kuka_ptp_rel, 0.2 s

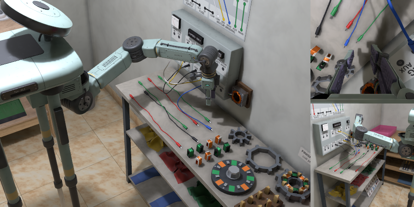R joints -20 104 82 83 -94 -96 -15, 786 -217 145, 17 2 -99, 74 66 14, 39. Torso joints 610. Base. Camera -186 -1264 1223, 42 66 -62, 85 -53 1

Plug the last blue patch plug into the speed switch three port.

PTP_REL {A1 0.95, A2 -2.60, A3 1.24, A4 0.66, A5 0.30, A6 0.77, A7 9.35}
